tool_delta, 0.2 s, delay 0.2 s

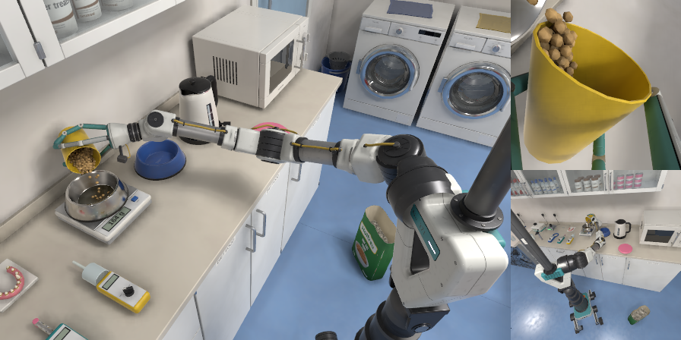R -575 673 821, -95 1 -31, -1 -100 2, 46, tips 0 -69 201, 11 6 199, 0 7 198. Base. Camera 1798, 1 68 73, 100 -1 0

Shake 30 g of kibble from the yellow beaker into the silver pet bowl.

R509498499502501507485t500518502i498492498m507484495 B500500500
